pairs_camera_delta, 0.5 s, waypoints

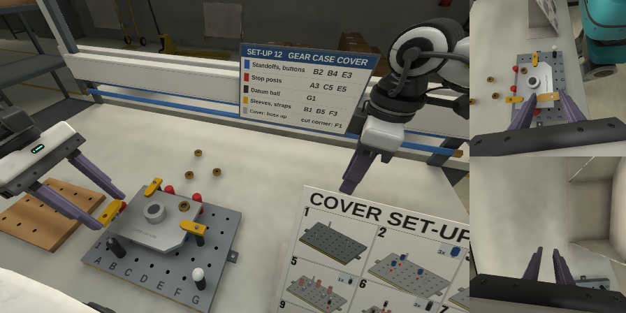R 242 54 434, 0 74 67, -51 58 -64, 27. L -253 103 403, 46 72 51, -23 66 -72, 57. Base. Camera 500, 0 -74 -67

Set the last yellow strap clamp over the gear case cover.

R: position x=+0 y=+0 z=+0 | L: position x=-3 y=+40 z=+6 rotation rx=-0.4 ry=+3.7 rz=+3.2 grip=-10 | base forward=+0 left=+0 turn_left=+0.0
